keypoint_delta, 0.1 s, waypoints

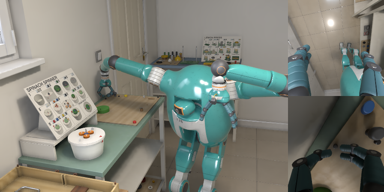R -335 746 2155, -6 100 4, 94 4 33, 18, tips 0 -18 130, 12 17 131, -12 17 131. L 293 541 1172, 0 100 0, -84 0 54, 126, tips 0 75 145, 12 -74 147, -12 -74 147. Base. Camera 775, -2 33 94, 100 5 0

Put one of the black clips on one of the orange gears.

R499523499493500499502501502t500500500i500500499m500500499 L500500500 B500500500
